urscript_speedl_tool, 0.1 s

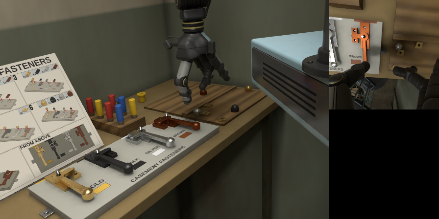R 63 293 892, -2 100 3, 64 -1 77, 55, tips 0 -48 174, 30 124 158, 0 30 160, -30 125 157. Base. Camera 401, -4 35 93, 99 11 0

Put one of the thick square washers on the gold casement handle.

speedl(in_tool([0.021, 0.062, 0.001, 0.00, 0.00, 0.00]), a=5)
rq_move(189)
set_thumb([0.000, 0.037, -0.049])
set_index([0.000, 0.000, 0.000])
set_middle([0.000, 0.022, 0.000])
set_ring([0.000, 0.000, 0.000])
set_base([0.000, 0.000, 0.00])
